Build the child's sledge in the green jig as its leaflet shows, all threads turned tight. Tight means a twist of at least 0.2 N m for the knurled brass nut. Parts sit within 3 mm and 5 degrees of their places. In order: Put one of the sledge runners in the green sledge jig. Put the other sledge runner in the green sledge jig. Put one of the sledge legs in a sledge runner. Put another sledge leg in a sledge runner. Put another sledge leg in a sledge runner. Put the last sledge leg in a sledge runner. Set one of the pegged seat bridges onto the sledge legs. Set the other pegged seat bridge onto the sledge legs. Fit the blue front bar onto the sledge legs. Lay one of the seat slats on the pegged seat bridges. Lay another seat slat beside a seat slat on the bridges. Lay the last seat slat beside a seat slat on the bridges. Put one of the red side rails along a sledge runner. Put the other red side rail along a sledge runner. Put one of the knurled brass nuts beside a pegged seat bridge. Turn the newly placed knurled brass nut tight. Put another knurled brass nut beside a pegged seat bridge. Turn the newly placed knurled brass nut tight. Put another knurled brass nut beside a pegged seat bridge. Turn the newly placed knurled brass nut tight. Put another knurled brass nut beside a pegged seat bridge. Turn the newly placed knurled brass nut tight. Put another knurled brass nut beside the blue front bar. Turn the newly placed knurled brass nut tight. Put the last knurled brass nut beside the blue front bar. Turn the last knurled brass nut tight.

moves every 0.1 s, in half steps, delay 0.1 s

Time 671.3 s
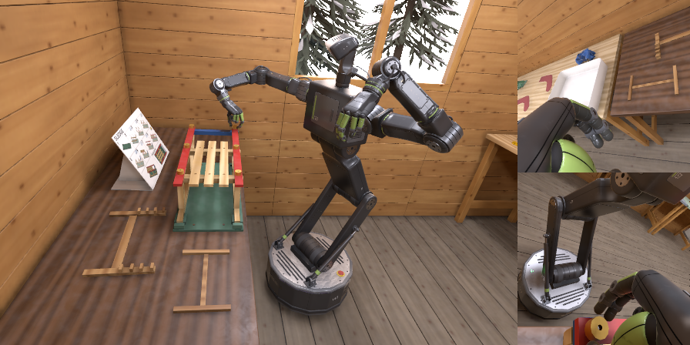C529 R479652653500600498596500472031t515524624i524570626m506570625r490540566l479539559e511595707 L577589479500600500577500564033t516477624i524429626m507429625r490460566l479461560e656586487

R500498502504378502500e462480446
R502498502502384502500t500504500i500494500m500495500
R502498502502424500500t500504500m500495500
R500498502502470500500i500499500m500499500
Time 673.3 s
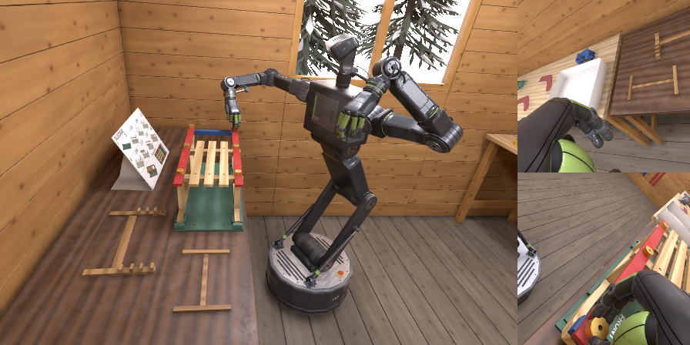C529 R479652654500600501526501403019t515530624i524563625m506564625r490542557l479540552e526600720 L577589479500600500577500564033t516477624i524429626m507429625r490460566l479461560e656586487

R502498500500604500500
R500500500500598500500e562518524
R500500498500590500500t502511497r500501499l500501499
R502498498500588500500e531512510
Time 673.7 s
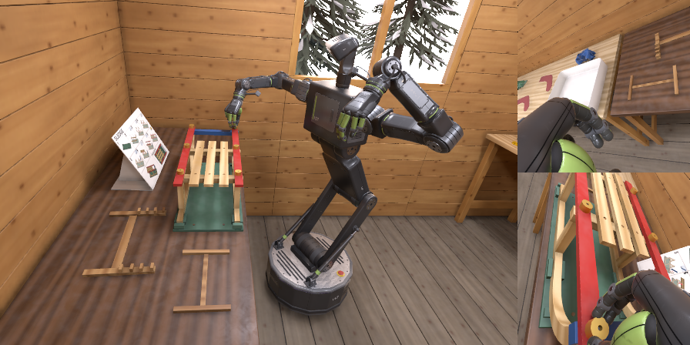C529 R479652654500600500453500412019t515529624i524563625m506564625r490542556l478541551e542606727 L577589479500600500577500564033t516477624i524429626m507429625r490460566l479461560e656586487

R502500500500586500500
R500500498500586500500
R500500498500588500500
R500498498500592500500
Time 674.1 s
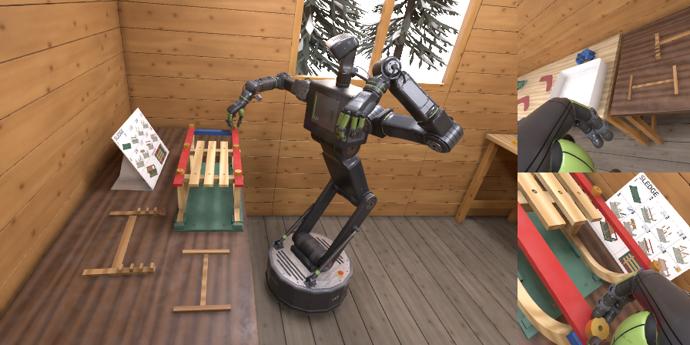C529 R479652653500600500410500457019t515530624i524562625m506564625r490543556l478542550e545606728 L577589479500600500577500564033t516477624i524429626m507429625r490460566l479461560e656586487

R500500500502596500500
R500500500502602500500
R500500500502608500500
R498500500502612500500
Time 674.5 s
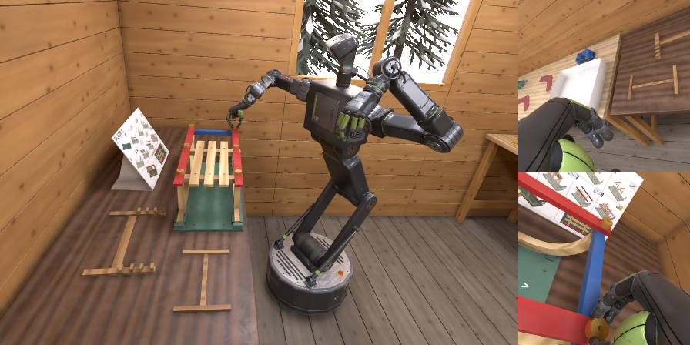C529 R479652653500600499404500527019t515530624i524562625m506564625r490543555l478542550e530601722 L577589479500600500577500564033t516477624i524429626m507429625r490460566l479461560e656586487

R498498500502616498500t502510497i499495499e398468413
R500498502502616498500t501505499i500498500m500497499
R500498502504616498500t501500500i500501500m500501500e432470420
R500498500504582498500t500498500i500503500m500503500e458472447
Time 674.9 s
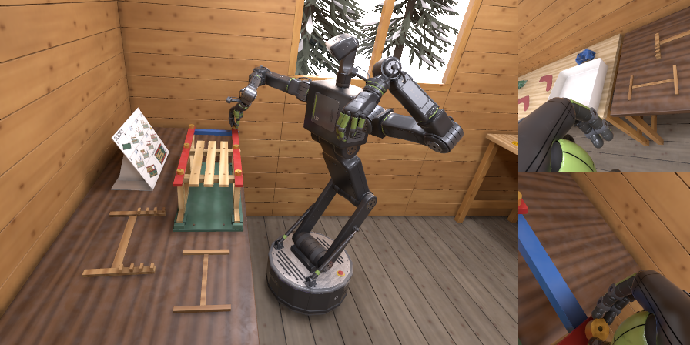C529 R479653653499600498456501590020t514529624i524562625m506564625r490543555l478542550e510596706 L577589478500600500577500564033t516477624i524429626m507429625r490460566l479461560e656586487

R500498500502536498500t501496500i500505500m500505500
hold
R504498504t500497500i500503500
Ri500502500r500499502l500499501
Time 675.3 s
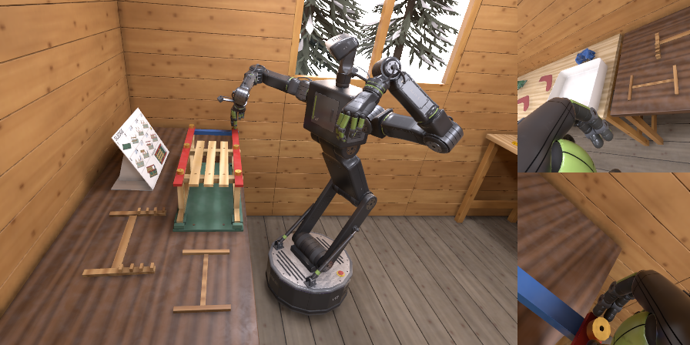C529 R479653653500600500481500598028t515525624i524567625m507569625r490543555l478542550e505592699 L577589478500600500577500564033t516477624i524429626m507429625r490460566l479461560e656586487

Rt500499500i500502500r500498506l501498505
R500498500500486500500r500499504l500498504
R502500500500444500500r500499507l501499506
R502500502500404500500
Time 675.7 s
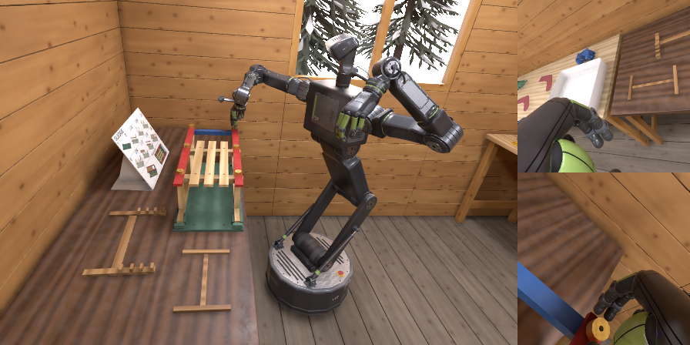C529 R479652653500600500472500596030t515524624i524569625m507570625r490541560l478540555e505592700 L577589478500600500577500564033t516477624i524429626m507429625r490460566l479461560e656586487

R504498502500388500500r500499505l501500504
R504496502498384500500r500500502
R502496502498386500500
R502498502498390502500r500500501
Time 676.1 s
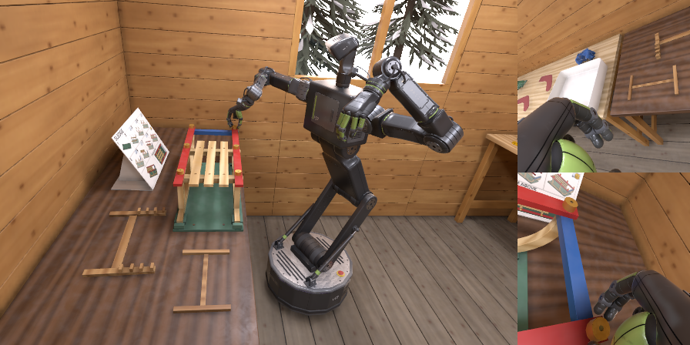C529 R479653653501600500411501546030t515524624i524569625m506570625r490540565l479539559e518597714 L577589479500600500577500564033t516477624i524429626m507429625r490460566l479461560e656586487

R502500500498396502500e606546555
R502498500498400502500
R500498500498406502500
R500498502498410500500
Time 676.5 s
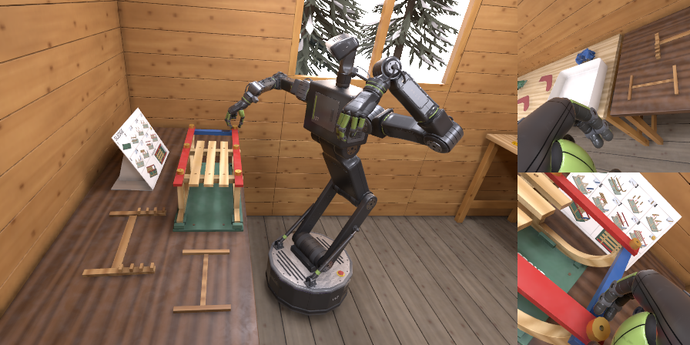C529 R480653653500600501404500471030t515524624i524569625m506570625r490540566l479539559e539606726 L577589479500600500577500564033t516477624i524429626m507429625r490460566l479461560e656586487

R500498502498414500500e522510504
R498498502498416500500
R498498500498416500500
R498498500498412500500
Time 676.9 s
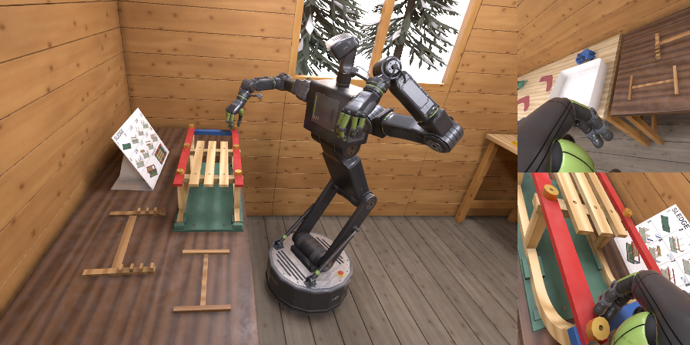C529 R479653654500600501439501420030t515524624i524569625m506570625r490540566l479539559e545608728 L577589479500600500577500564033t516477624i524429626m507429625r490460566l479461560e656586487

R500498500498406500500
R500500502500400500500
R500500500500392500500
R500498500500386500500
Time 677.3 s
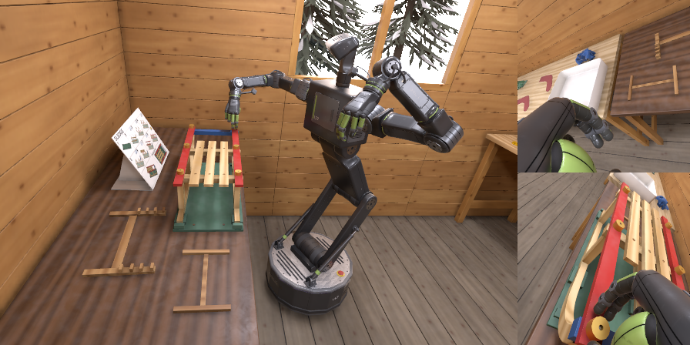C529 R479653654500600501506501400030t515524624i524569625m506570625r490540566l479539559e535604725 L577589479500600500577500564033t516477624i524429626m507429625r490460566l479461560e656586487

R500498500500384500500
R500498500500384500500
R500498500500384500500e421466427
R500498500502382500500
